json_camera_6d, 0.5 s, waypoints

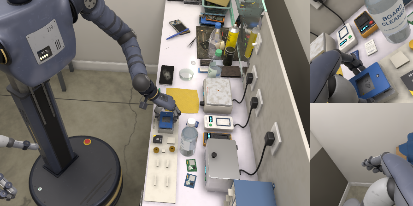R -293 144 676, 83 46 31, -13 71 -69, 96, tips 15 -12 123, 21 106 124, 4 106 125, -13 107 122, -28 104 102. L 51 69 1349, 2 69 73, -100 -5 7, 54, tips 15 -12 124, 23 -81 126, 7 -81 126, -10 -43 56, -22 -42 51. Base. Camera 1097, 1 -68 -74
{"right": {"position": [-0.293, 0.144, 0.676], "rotation": [0.542, -0.535, -0.648, -0.130, 0.708, -0.694], "gripper": 0.096, "thumb": [0.015, -0.012, 0.123], "index": [0.021, 0.106, 0.124], "middle": [0.004, 0.106, 0.125], "ring": [-0.013, 0.107, 0.122], "little": [-0.028, 0.104, 0.102]}, "left": {"position": [0.051, 0.069, 1.349], "rotation": [-0.088, 0.723, -0.685, -0.996, -0.053, 0.072], "gripper": 0.054, "thumb": [0.015, -0.012, 0.124], "index": [0.023, -0.081, 0.126], "middle": [0.007, -0.081, 0.126], "ring": [-0.010, -0.043, 0.056], "little": [-0.022, -0.042, 0.051]}, "base": [0.000, 0.000, 0.000]}

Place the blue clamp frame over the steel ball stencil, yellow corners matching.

{"right": {"position": [-0.293, 0.144, 0.676], "rotation": [0.542, -0.535, -0.648, -0.130, 0.708, -0.694], "gripper": 0.096, "thumb": [0.015, -0.012, 0.123], "index": [0.021, 0.106, 0.124], "middle": [0.004, 0.106, 0.125], "ring": [-0.013, 0.107, 0.122], "little": [-0.028, 0.104, 0.102]}, "left": {"position": [0.052, 0.076, 1.357], "rotation": [-0.086, 0.723, -0.686, -0.996, -0.052, 0.071], "gripper": 0.039, "thumb": [0.017, -0.024, 0.123], "index": [0.023, -0.076, 0.125], "middle": [0.006, -0.073, 0.124], "ring": [-0.010, -0.043, 0.056], "little": [-0.022, -0.042, 0.051]}, "base": [0.000, 0.000, 0.000]}
